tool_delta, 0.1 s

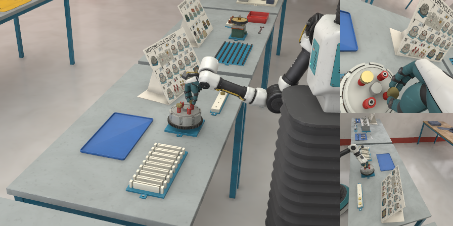R 106 926 1877, 0 100 -1, -45 1 89, 16, tips 16 29 124, 24 60 125, 6 61 126, -10 40 57, -21 40 52. Base. Camera 1054, 0 47 88, 100 -1 0

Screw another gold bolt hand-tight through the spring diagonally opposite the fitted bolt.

R499500500499499563485t501519493i498491497m499488494r499501499l500500500 B500500500
